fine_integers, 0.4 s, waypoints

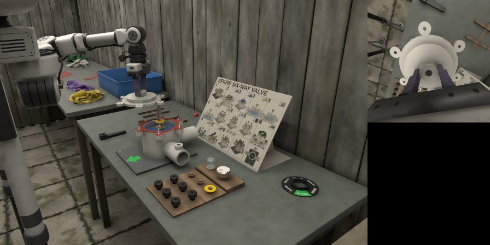R 628 71 1016, 0 0 -100, 87 50 0, 43. Base. Camera 50 -892 1310, 60 72 -37, 76 -65 -3
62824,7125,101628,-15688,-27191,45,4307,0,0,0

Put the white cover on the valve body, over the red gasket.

65207,-958,101495,-15682,-27198,48,2995,6,4,-1
